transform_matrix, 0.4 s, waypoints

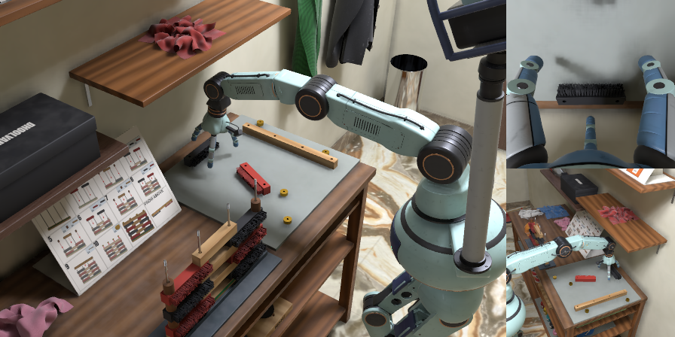R 657 -310 65, 13 -5 -99, 83 55 8, 142, tips 0 -82 147, 71 41 147, -71 41 146. Base. Camera 287 1344 1289, 11 -78 -61, -99 -14 -1
matrix: -0.542 0.830 0.129 0.657 0.832 0.552 -0.053 -0.310 -0.115 0.078 -0.990 0.065; gripper: 0.142; thumb: 0.000 -0.082 0.147; index: 0.071 0.041 0.147; middle: -0.071 0.041 0.146
base: 0.000 0.000 0.000

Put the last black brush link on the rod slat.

matrix: -0.542 0.830 0.129 0.657 0.832 0.552 -0.056 -0.310 -0.118 0.077 -0.990 0.033; middle: -0.071 0.041 0.147
